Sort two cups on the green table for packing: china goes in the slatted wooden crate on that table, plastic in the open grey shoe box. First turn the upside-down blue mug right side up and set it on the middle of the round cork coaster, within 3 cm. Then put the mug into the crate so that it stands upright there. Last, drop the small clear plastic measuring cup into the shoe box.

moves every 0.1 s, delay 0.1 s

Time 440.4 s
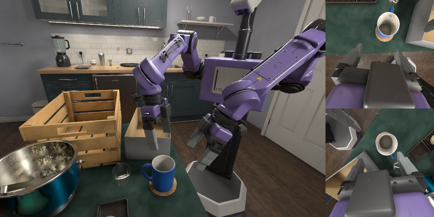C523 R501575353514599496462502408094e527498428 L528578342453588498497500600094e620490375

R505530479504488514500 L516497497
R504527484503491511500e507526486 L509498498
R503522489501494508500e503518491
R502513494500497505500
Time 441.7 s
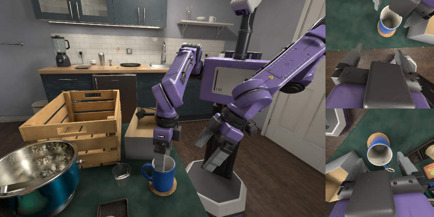C523 R503586346499600500473500404094e530509422 L532577341453588499497500600094e624489374

R501528499e493514497
R500532499
R500533500
R499530500
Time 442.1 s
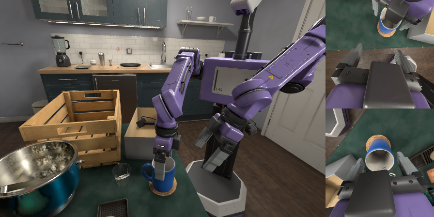C523 R503594346499600501473500404094e529512421 L532577341453588499497500600094e624489374

R500523500
R500517500
R500509500
hold
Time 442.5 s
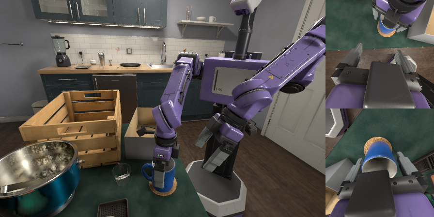C523 R503602346499600500473500404094e528517420 L532577341453588499497500600094e624489374

hold
R500500500500500500460
R500500500500500500460
R500500500500500500460
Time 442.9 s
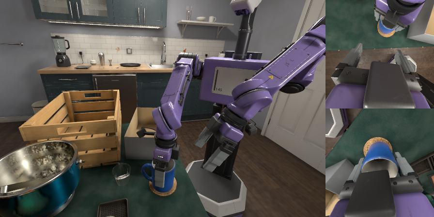C523 R503602346499600500473500404080e528517420 L532577341453588499497500600094e624489374

R500500500500500500490
R500500500500500500490
R500500500500500500490
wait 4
R500496500
R500491501
R500480501
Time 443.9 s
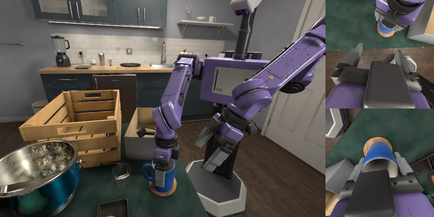C523 R503602346499600500473500404080e528517420 L532577341453588499497500600094e624489374

R500470500
R500463500
R500461500
R500467500
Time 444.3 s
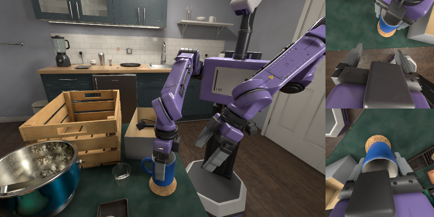C523 R503592346498600500473500404080e528511422 L532577341453588499497500600094e624489374

R500476500
R500486500
hold
hold
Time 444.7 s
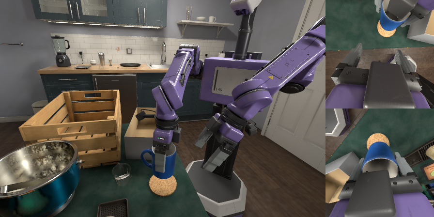C523 R503586346499600500473500404080e528509423 L532577341453588499497500600094e624489374

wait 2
R498494504500499500500
R494488507
R487477513500498500500
R481467519501497500500
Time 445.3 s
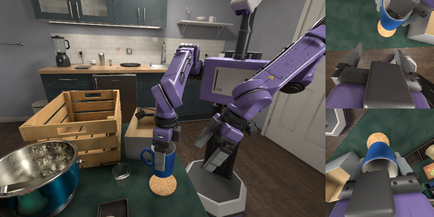C523 R502585347499600500474500403080e528506424 L532577340453588499497500600094e624489374

R474455526500496500500
R469448530500495500500
R466444533500495500500
R465442534500495500500
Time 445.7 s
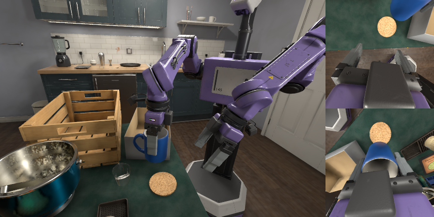C523 R494572354499600500478500402080e524496431 L532577340453588499497500600094e624489374

R464441534501495500500
R464441535501495500500
R463443535501494500500e489480525
R462447536500494500500e488483525
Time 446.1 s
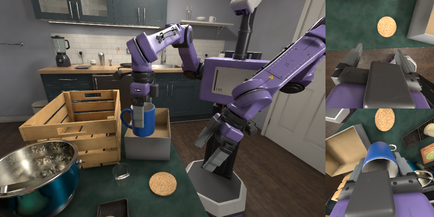C523 R482554364499600500483500401080e519488440 L532577341453588499497500600094e624489374

R459456538500494500500
R456466542500494501500
R451479545500493501500
R448489548500493500500
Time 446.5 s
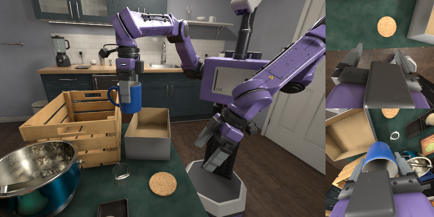C523 R469540376499600500490500400080e514484448 L532577341453588499497500600094e624489374

R446496550500492500500
R445499551500492500500
R444500551500492501500
R445501551501492501500
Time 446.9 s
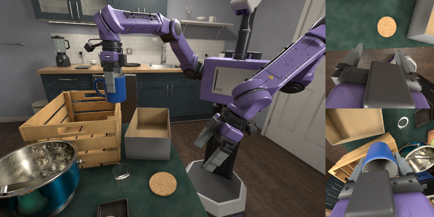C523 R451539391499600500499500400080e506484456 L532577341453588499497500600094e624489374

R447505549501493500500
R451511546500493500500
R458523540500494500500
R465536532500495501500
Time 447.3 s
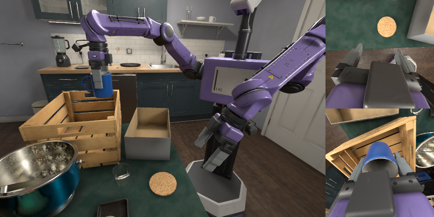C523 R434541406499600500507500400080e497489462 L532577341453588499497500600094e624489374

R474550524500496501500
R481561518500497501500
R485568515 L501500500
R487571514500498500500
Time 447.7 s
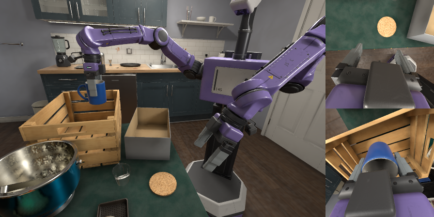C523 R425557413499600500511500401080e492494464 L532577341453588499497500600094e624489374

R487572513500498500500
R488571512
R490567510500498501500e488527494
R492562508
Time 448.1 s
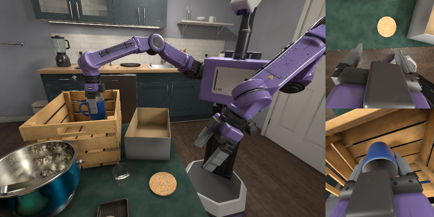C523 R421579417499600500513500401080e487503464 L532577341453588498497500600094e624489374

R495552505
R497543503
R499532501
R500524500
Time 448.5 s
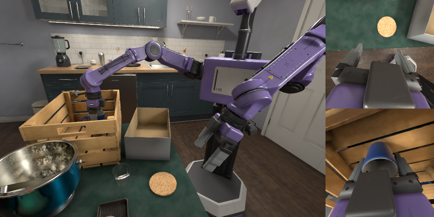C523 R419596419498600500515501401080e485510462 L532577341453589499497500600094e624489374

R501515500
hold
R501503499
hold
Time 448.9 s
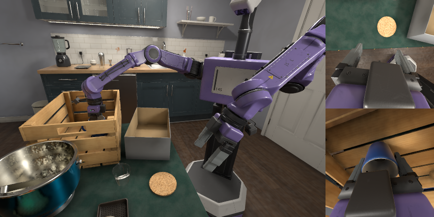C523 R419601419498600500514500401080e484512462 L532577341453588498497500600094e624489374

hold
hold
R501504500500500499514
hold
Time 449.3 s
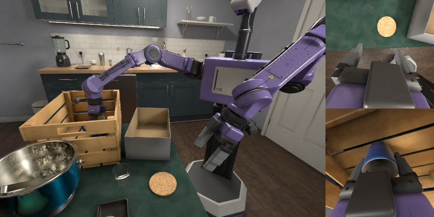C523 R419601419498600500514500401080e484512461 L532577341453588498497500600094e624489374

hold
hold
R501499500
hold
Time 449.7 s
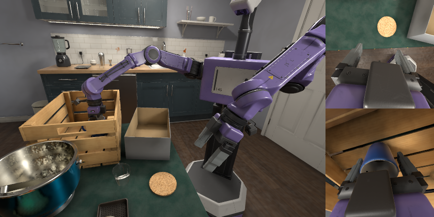C523 R419602419499600500514500401094e484513461 L532577341453589499497500600094e624489374

hold
hold
R500493500
R500485500
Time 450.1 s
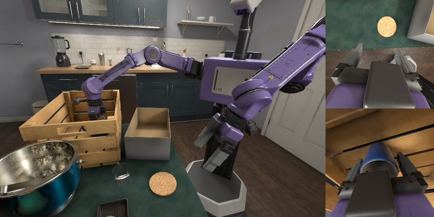C523 R419602419499600500514500401094e484513461 L532577341453588499497500600094e624489374

R500470500
R500457500
R500442500
R500432500
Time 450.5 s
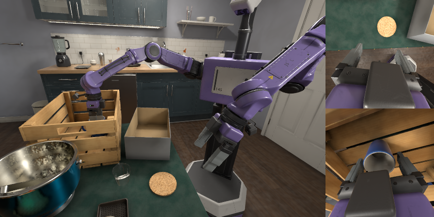C523 R419593419499600500514500401094e485509463 L532577341453589499497500600094e624489374

R500425500
R501424500
R502425498
R505430494500499501500
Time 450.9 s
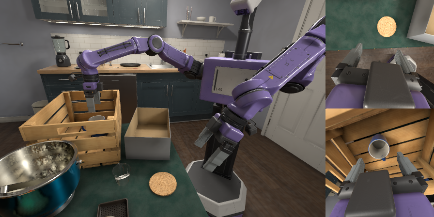C523 R419567419498600499514500401094e488499466 L532577341453588499497500600094e624489374

R510440485500499502500
R517453475500498503500
R527470461500498505500
R534484450499497506500
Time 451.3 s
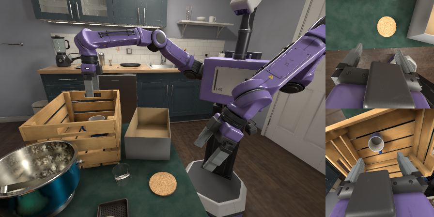C523 R422552414496600499516500401094e491495465 L532577341453588499497500600094e624489374

R539494442499497508500
R542497438498497508500
R543499437498496508500e530488470
R543499437498496508500e530492468
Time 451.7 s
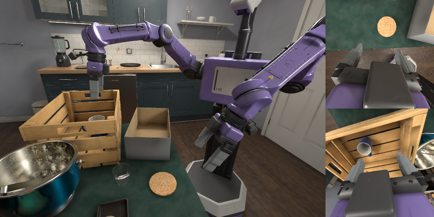C523 R436549394487599497519500402094e501488457 L532577341453589499497500600094e624489374

R543500437498496508500
R543500437498497508500
R543500436498496509500
R542500437498496509500
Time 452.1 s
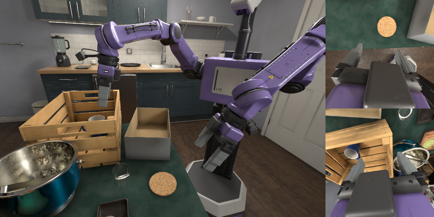C523 R450549375478597495523500403094e511488446 L532577341453589498497500600094e624489374

R540505440498496508500
R537512445498497507500
R531526455498498506500
R524539465499498505500
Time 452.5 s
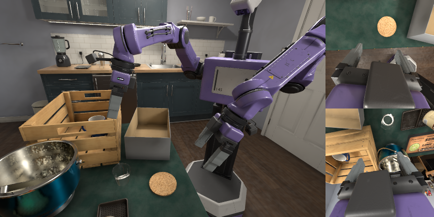C523 R462552358470595492526500404094e518493436 L532577341453588498497500600094e624489374

R516554477
R510565485499499502500
R506573490499499501500
R505575492
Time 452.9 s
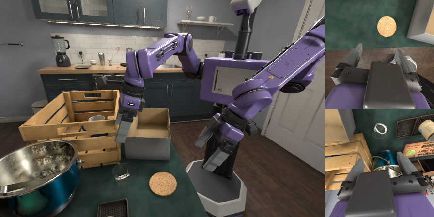C523 R467570351468594491528500404094e520500430 L532577341453588498497500600094e624489374

R504571494
R504563495499499501500
R503548496
R503534498
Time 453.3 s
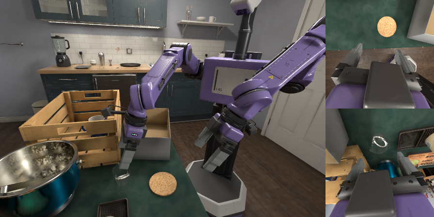C523 R468589349467594491528500404094e520508426 L532577341453588499497500600094e624489374

R502519499
hold
R500503500
hold
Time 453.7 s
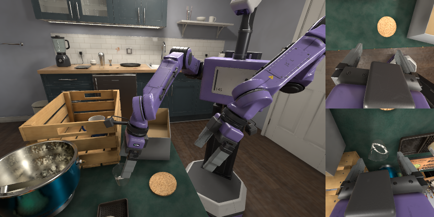C523 R469596349467594490529500404094e520512425 L532577341453588499497500600094e624489374

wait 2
R499501500
R498503500
R496508500
R495513500
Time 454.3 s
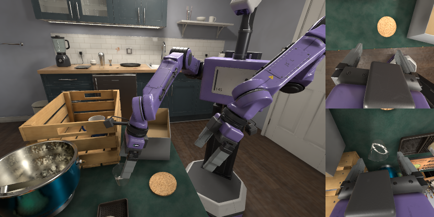C523 R468596349467594490529500404094e519513425 L532577341453588499497500600094e624489374

R493518499
R493522499
R492522498
R493520499
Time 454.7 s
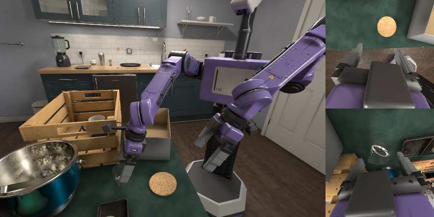C523 R466602349467594490529500404094e518519424 L532577341453588499497500600094e624489374

R495515499
R497511499
hold
hold
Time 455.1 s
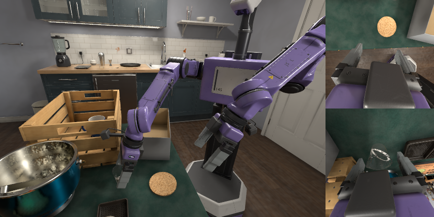C523 R465607348467594490529500404094e517523423 L532577341453588499497500600094e624489374

hold
R500500500500500500465
hold
hold
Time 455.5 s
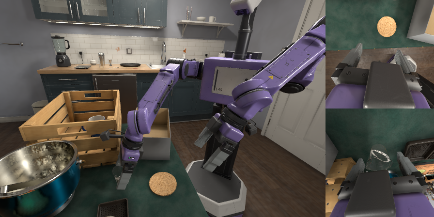C523 R465607348467594490529500404094e517523423 L532577341453588499497500600094e624489374

hold
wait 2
R500495500500500500494
R500490500
R500480500
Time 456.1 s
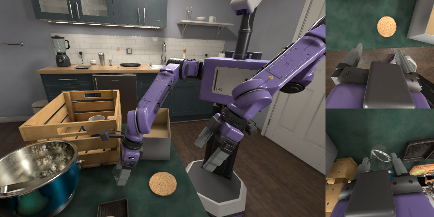C523 R464606348467594490529500404063e517523423 L532577341453588499497500600094e624489374

R500472500
R500465500
R500463500
R500469500
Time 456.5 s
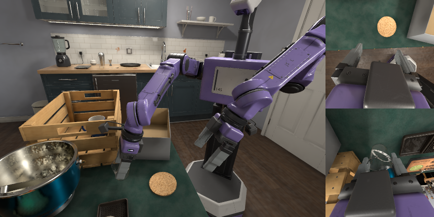C523 R464598348467594490529500404063e517519424 L532577341453588499497500600094e624489374

R500477500
R500487500
hold
hold
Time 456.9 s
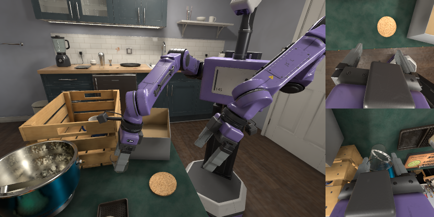C523 R464591348467594490529500404063e518514425 L532577341453588499497500600094e624489374

hold
hold
R503496504500502500500
R506490507500503500500
R512480515500506500500
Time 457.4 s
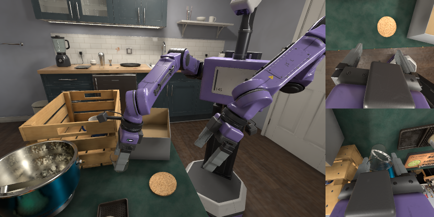C523 R465591348467594490528500404063e518513425 L532577341453588499497500600094e624489374

R518470521500509500500e521457510
R525460529500512500500
R529454535501515500500
R529453541501516500500
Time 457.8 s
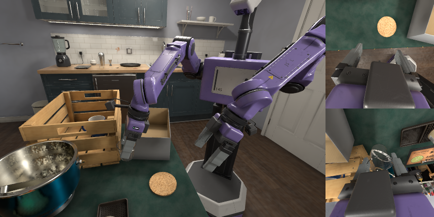C523 R470582355466594492519499402063e523502428 L532577341454589499497500600094e624489374

R526457546501518500500
R520466553501519500500
R513475560501521499500
R506486566501523499500
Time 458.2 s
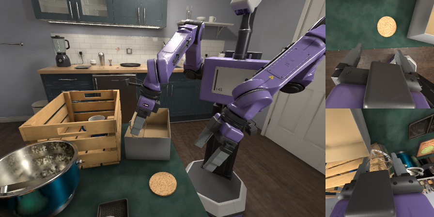C523 R478568372465594500497499400063e535482438 L532577341453588499497500600094e624489374

R501495570501524499500e512473529
R499506567501523499500e507480525
R499517561501520499500
R500532549501516500500
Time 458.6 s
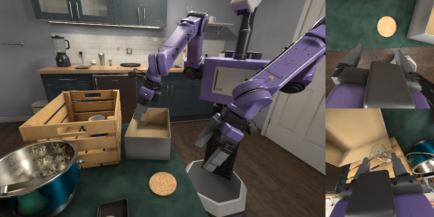C523 R478567390466594508476499403063e538476445 L532577341453588499497500600094e624489374

R502546538501513500500
R504557528501510500500
R504562521501508500500
R504561516500506500500e487521477
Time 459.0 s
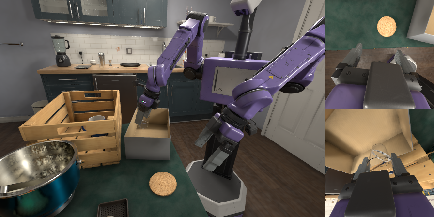C523 R478584403468594514461500408063e538478443 L532577341453588499497500600094e624489374

R503557512e485522478
R503549508e487521481
R502541505500501500500
R501531503
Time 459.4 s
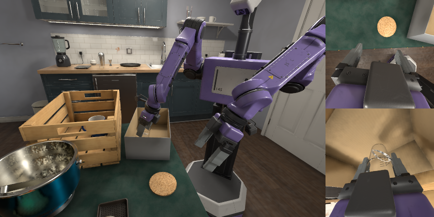C523 R479599406469594515458500409063e534483438 L532577341453588498497500600094e624489374

R501522501
R501514500
R501508500
hold
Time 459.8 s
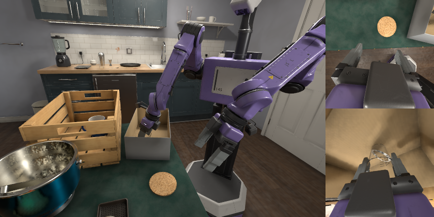C523 R479606406469594515458500409063e533488434 L532577341453588499497500600094e624489374

R500502500
hold
hold
R500502500500500500531
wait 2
